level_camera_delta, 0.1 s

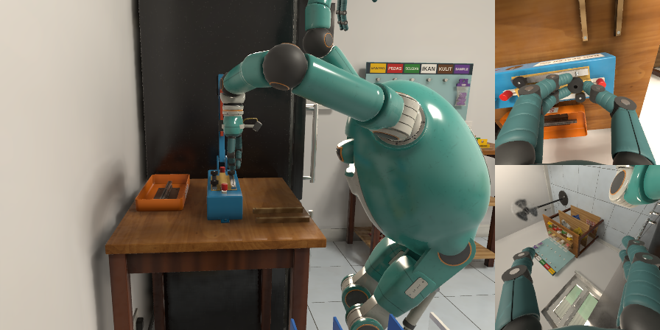R 390 -243 1413, 55 71 43, -73 66 -16, 126, tips 0 -75 146, 12 74 147, -12 74 147. L -40 241 1090, 1 100 0, -10 0 -99, 15, tips 0 15 145, 12 -15 146, -12 -17 146. Base. Camera 381, 0 21 98, 100 -1 0

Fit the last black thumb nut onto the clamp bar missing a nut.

R500500500t500500500 L501521499500500500485t500488495i500509497m500510497 B500500500
